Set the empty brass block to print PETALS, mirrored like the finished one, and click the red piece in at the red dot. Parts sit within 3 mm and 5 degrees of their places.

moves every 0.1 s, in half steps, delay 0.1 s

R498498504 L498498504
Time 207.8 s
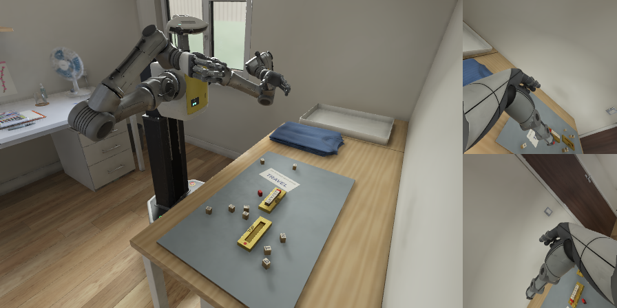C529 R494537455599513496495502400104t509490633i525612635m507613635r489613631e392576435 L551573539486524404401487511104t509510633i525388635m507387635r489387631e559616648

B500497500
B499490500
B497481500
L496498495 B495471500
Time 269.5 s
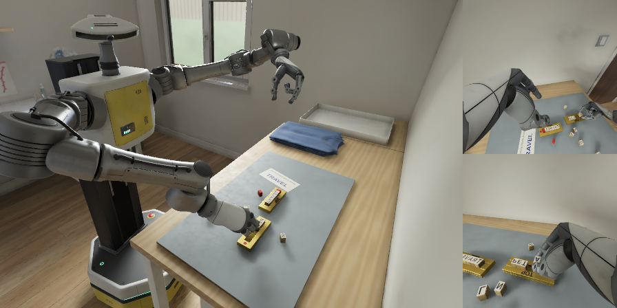C529 R517637387545580539579484441005t516535634i517564635m507548568r489547560e409552352 L544561456469581451415500552026t514479634i516420636m507453580r489457571e511554570

hold
R500498504
hold
hold
hold
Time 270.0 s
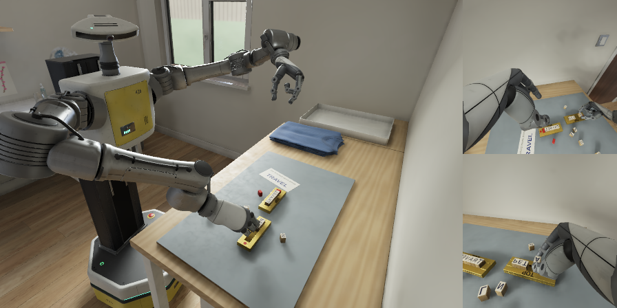C529 R517637387545580539579484441005t516535634i517564635m507548568r489547560e409553352 L544561456469581451415500552026t514479634i516420636m507453580r489457571e511554570

R509510514e515526501
R518522526499500497500e526548502
R514524521e523544503
R505518507
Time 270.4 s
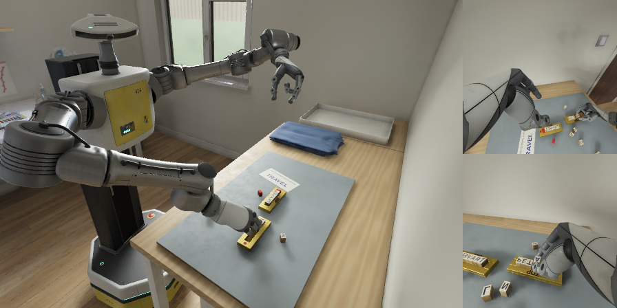C529 R520640391546580539579483441005t516535634i517564635m507548568r489547560e411557352 L544561456469582451415500552026t514479634i516420636m507453580r489457571e511554570

R499512502
R497506501
R496502503
R495500504501500503500
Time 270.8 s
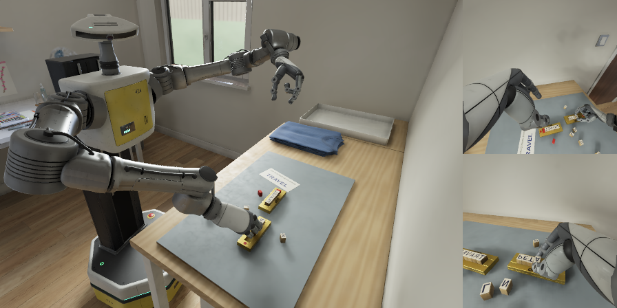C529 R520643391546580538579483441005t516535634i517564635m507548568r489547560e412561352 L544561456469582451415500552026t514479634i516420636m507453580r489457571e511554570

R496502503504500509500
R501502498510500515500
R504502497513500518500
R505502496513500518500
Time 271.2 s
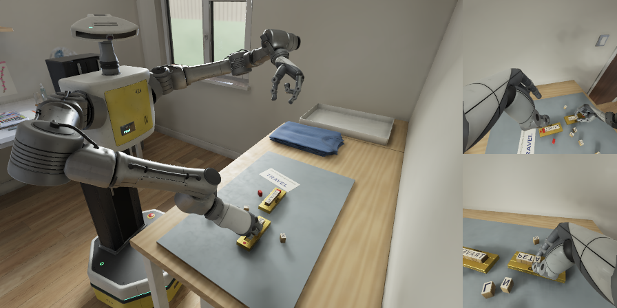C529 R520644391540581543580492440005t516535634i517564635m507548568r489547560e415557353 L544561456469582451415500552026t514479634i516420636m507453580r489457571e511554570

R504498497508500511500
hold
hold
hold
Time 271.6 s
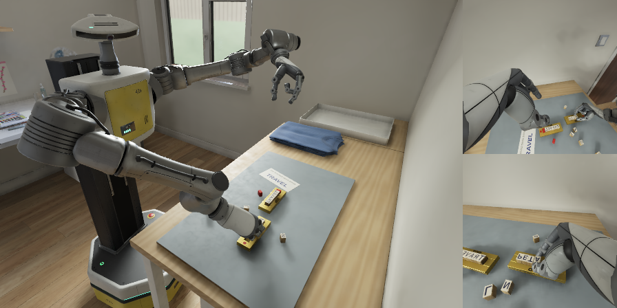C529 R521644391535582546580500440005t516535634i517564635m507548568r489547560e420550357 L544561456469581451415500552026t514479634i516420636m507453580r489457571e511554570

hold
hold
R498502504498500499500t501505499i501495499
R499502506496500495500t500501500i500499500
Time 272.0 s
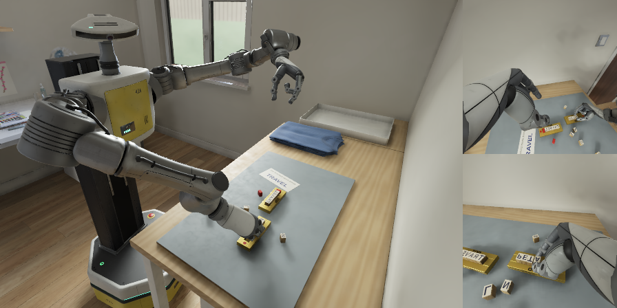C529 R521644391535582546580500440005t516535634i517564635m507548568r489547560e420550358 L544561456469581451415500552026t514479634i516420636m507453580r489457571e511554570

R499502506t500499500i500501500
hold
Rt500499500i500501500
Rt500499500i500501500
Rt499495500i499505500m500500501r500500501
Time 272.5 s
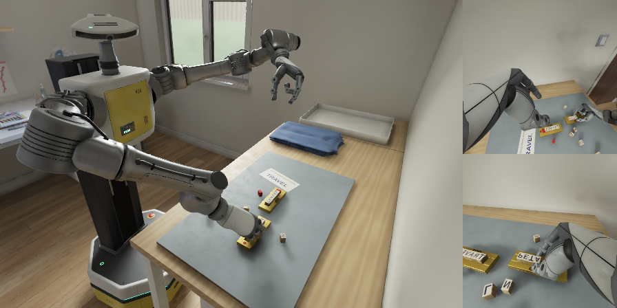C529 R521645391536582545580498440008t516533634i517566635m507548568r489547560e419553356 L544561456469581451415500552026t514479634i516420636m507453580r489457571e511554570

Rt499493500i499507500m500500502r500498505
Rm499499508r500497507
R497500501t499495500m499499505r500497507
Rt500498500m499499508r500499506
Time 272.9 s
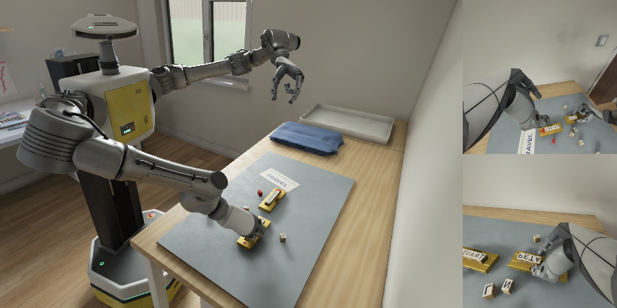C529 R521645391536582545580498440016t515528634i516573635m507548570r489545565e419553356 L544561456469581451415500552026t514479634i516420636m507453580r489457571e511554570

Rt500501500m500500506
R497486501t500498500i500503500 L494508499500498500500
R497466501t499495500i500506500r500500501 L486524492500494500500
R497452496500504500500r500500501 L477548483500490500500
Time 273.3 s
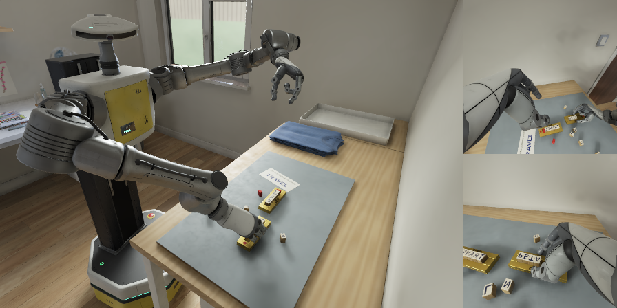C529 R521644391536582545580498440018t515526634i516575636m507547579r489544570e419552356 L544562456470582451414500552026t514479634i516420636m507453580r489457571e511554570

R497450485500512500500m500500501 L470570475500486500500
R494458469500520500500 L466584470500484500500
R492468455500530500500e486488497 L463588467500484500500
R492480448502536501500e490496497 L463588467500484500500
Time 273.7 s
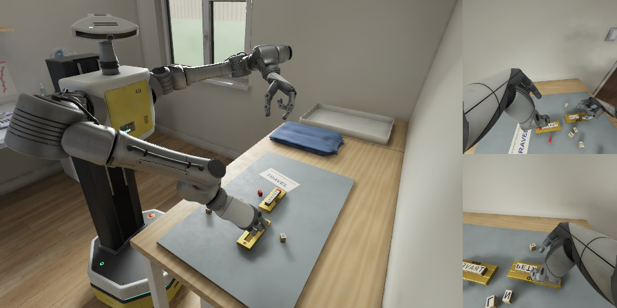C529 R521635388540582541574498433026t514521634i516580636m507547580r489544571e415546356 L539576451474582448410499543026t514479634i516420636m507453580r489457571e511557571

R493490446502538501500e496506495 L465588468501484498500
R493492446500540500500e499506497 L467586469501484498500
R491484445500540500500 L464588469500484500500
R493470446500538500500 L464588469500484500500
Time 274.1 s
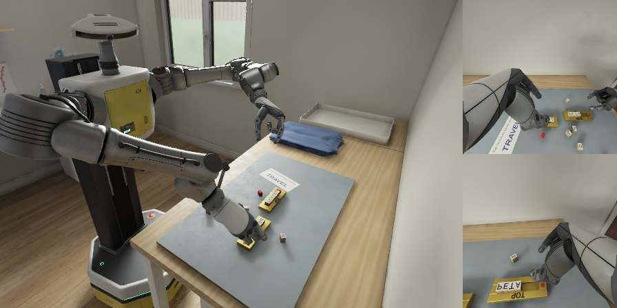C529 R520632377548582532556499417026t514521634i516580636m507547580r489544571e413545355 L533593444481582446406500534026t514479634i516420636m507453580r489457571e513562566

R494460447500538500500 L464586469501482498500
R493458446500540500500 L462588469503482499500
R493458446500540500500 L462588469502484501500
R495462454500534500500 L465586468500484500500
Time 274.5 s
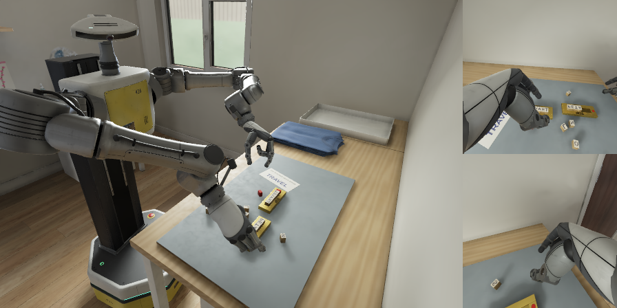C529 R519625362556581515526500403026t514521634i516580636m507547580r489544571e411543355 L525615436488582444402500520026t514479634i516420636m507453580r489457571e515570557

R497470467500526500500 L467588469501482498500
R497480480499516502500 L468578474501484498500
L475558480500488500500
R500496500 L483534489
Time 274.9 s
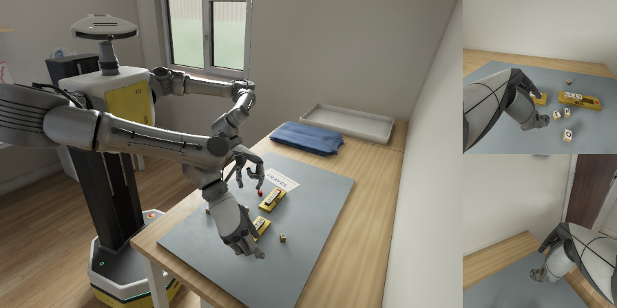C529 R518619354558581504507500400026t514521634i516580636m507547580r489544571e412540356 L518634429495582443400500508026t514479634i516420636m507453580r489457571e515583544

R501498503500500500500 L492512498
hold
L501498503
hold
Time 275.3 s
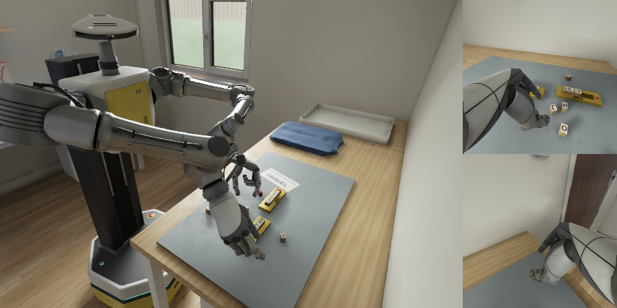C529 R518618353558582504506500400026t514521634i516580636m507547580r489544571e412540356 L516639427497582443400500506026t514479634i516420636m507453580r489457571e514586541

L499504493t501496500i500504500
L499514477500498500500t501495500i500506500
L497522467
L497526467t501496501i500506500
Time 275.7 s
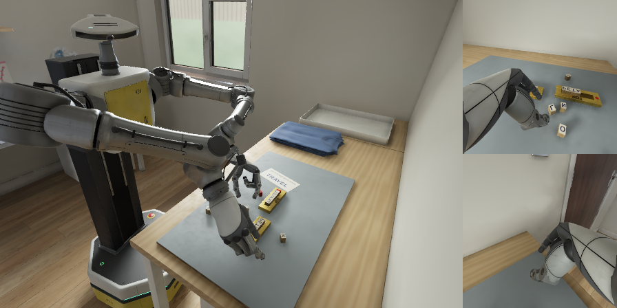C529 R518618353558582503506500400026t514521634i516580636m507547580r489544571e412540356 L517640426497582443400500506024t514477634i516421636m507453580r489457571e514587539

L498524474i500506500
L500518487t501497500i500506500
L499510497t501495500i500506500
R498496504 L499504502t501494500i500506500
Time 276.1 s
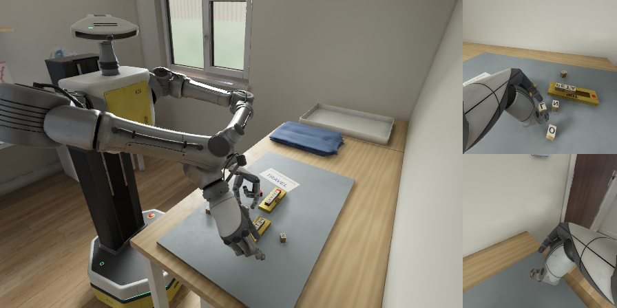C529 R518618353558582504506500400026t514521634i516580636m507547580r489544571e412540356 L517645419497582443400500505014t515472635i516430636m507453580r489457571e513591533

Li501506500
Lt501495500i501506500
Lt500499500i500503500
Lt501494498i501506498m500500499r500500499
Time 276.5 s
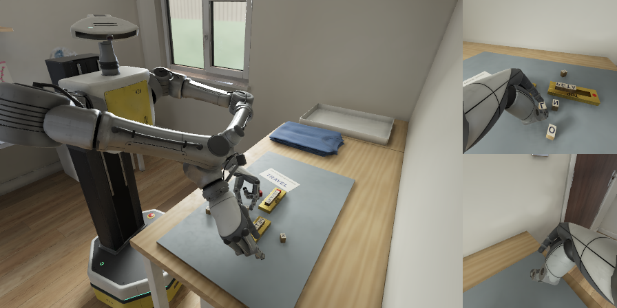C529 R518618353558582504506500400026t514521634i516580636m507547580r489544571e412540356 L517646419497582443400500505007t516467635i517435636m507453580r489457571e512591532

Lt501490497i501510496m500500497r500500497
Lt501487496i502512495m500500496
Lt501488496i502511496r500500497
Lt501487496i502511496m500500497r500500497
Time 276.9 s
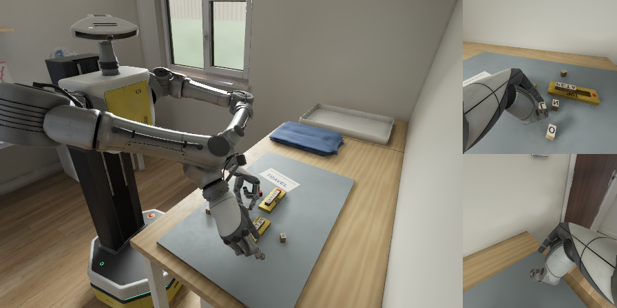C529 R518618353558582504506500400026t514521634i516580636m507547580r489544571e412540356 L517646419497582443400500505005t516466634i517437635m507453578r489457569e513591532

Lt501488497m500500497r500500497
L500498504t501488497m500500497r500500497
Lt501488497m500500497r500499497
L500498504
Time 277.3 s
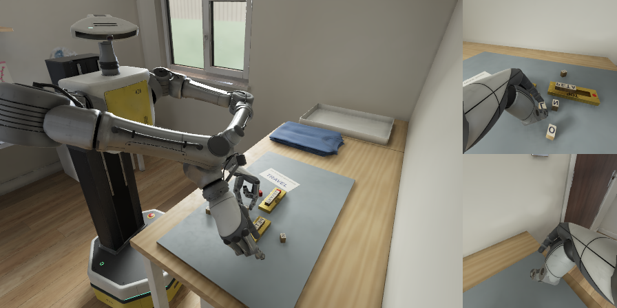C529 R518618353558582504506500400026t514521634i516580636m507547580r489544571e412540356 L517646419497582443400500505005t516466634i517437635m507453574r489457566e513591533

Lt501488497m500500497r500499497
hold
L499494502t501488497m500500497r500499498
L498476504
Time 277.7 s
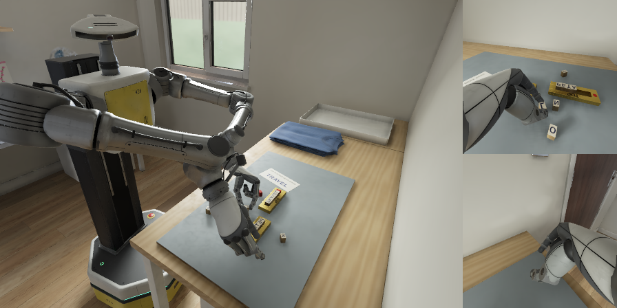C529 R518618353558582504506500400026t514521634i516580636m507547580r489544571e412540356 L517646419497582443400500505005t516466634i517437635m507453571r489455562e513591533

L501456503t501487497m500499498r500499499
L503450490501508503500
L506452476500516504500
L509460457500524509500
